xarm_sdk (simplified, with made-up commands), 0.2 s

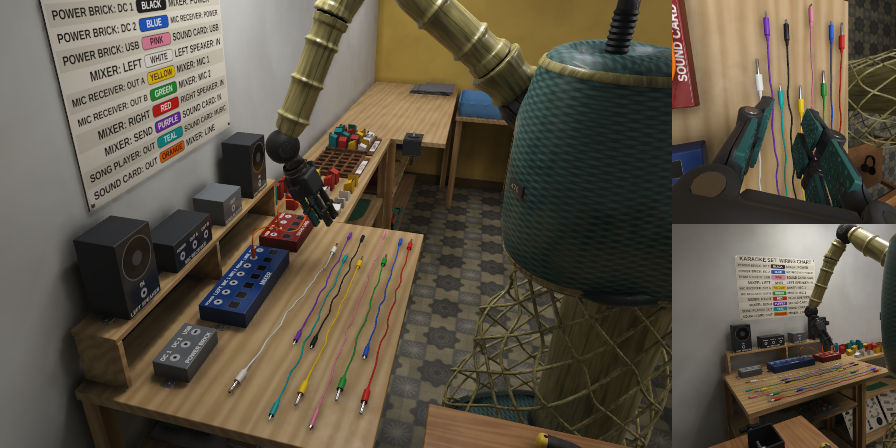R 578 -297 150, -46 -3 -89, -67 67 32, 34. Base. Camera 741 909 762, -14 -87 -46, -99 15 2
arm.set_servo_cartesian([577.9, -296.7, 149.9, 160.4, -19.1, -128.5])
arm.set_gripper_position(256)
base.move(0.0, 0.0, 0.0)

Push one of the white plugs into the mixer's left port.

arm.set_servo_cartesian([568.8, -305.6, 144.0, 165.5, -33.7, -121.9])
base.move(0.1, 0.0, 0.0)
